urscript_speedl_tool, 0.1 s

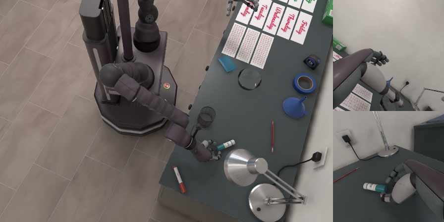R 316 1391 383, 70 64 31, 41 0 -91, 16, tips 15 19 139, 15 65 140, 7 35 79, -9 32 69, -22 32 62. L 433 1172 1015, 15 1 -99, -95 29 -14, 114, tips 15 24 137, 21 -109 141, 4 -109 141, -13 -110 136, -28 -111 118. Camera 2271, 5 92 38, 100 -6 0

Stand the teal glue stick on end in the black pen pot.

speedl(in_tool([-0.007, -0.002, 0.031, 0.00, 0.00, 0.00]), a=5) # right
rq_move(213) # right
set_thumb([0.000, 0.000, 0.000]) # right
set_index([0.000, 0.000, 0.000]) # right
set_middle([0.000, 0.000, 0.000]) # right
set_ring([0.000, 0.000, 0.000]) # right
set_little([0.000, 0.000, 0.000]) # right
speedl(in_tool([0.000, 0.000, 0.000, 0.00, 0.00, 0.00]), a=5) # left
rq_move(0) # left
set_thumb([0.000, 0.000, 0.000]) # left
set_index([0.000, 0.000, 0.000]) # left
set_middle([0.000, 0.000, 0.000]) # left
set_ring([0.000, 0.000, 0.000]) # left
set_little([0.000, 0.000, 0.000]) # left
